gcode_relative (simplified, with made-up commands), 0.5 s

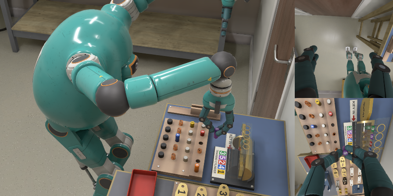R 514 -332 151, 4 -1 -100, 100 -3 4, 3, tips 0 -10 145, 12 11 146, -12 9 146. L 495 223 203, 0 0 -100, 0 -100 0, 126, tips 0 75 145, 12 -74 147, -12 -74 147. Base. Camera 492 -1180 974, -17 74 -65, 98 22 0

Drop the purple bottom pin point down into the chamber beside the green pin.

T1 G91 G1 X78.8 Y24.2 Z30.3 A0.0 B0.0 C0.0 S0.0
